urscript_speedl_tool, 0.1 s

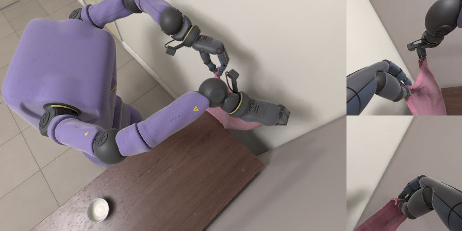R 256 472 191, 54 84 0, 76 -49 -43, 0, tips 17 34 104, 26 51 106, 7 51 106. L 125 471 359, 38 84 -38, -85 49 22, 0, tips 15 -31 106, 26 -47 108, 7 -47 108. Camera 776, -3 92 40, 100 4 0

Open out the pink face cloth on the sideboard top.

speedl(in_tool([0.000, 0.000, 0.000, 0.00, 0.00, 0.00]), a=5) # right
rq_move(255) # right
set_thumb([0.000, 0.000, 0.000]) # right
set_index([0.000, 0.000, 0.000]) # right
set_middle([0.000, 0.000, 0.000]) # right
speedl(in_tool([0.000, 0.000, 0.000, 0.00, 0.00, 0.00]), a=5) # left
rq_move(255) # left
set_thumb([0.000, 0.000, 0.000]) # left
set_index([0.000, 0.000, 0.000]) # left
set_middle([0.000, 0.000, 0.000]) # left
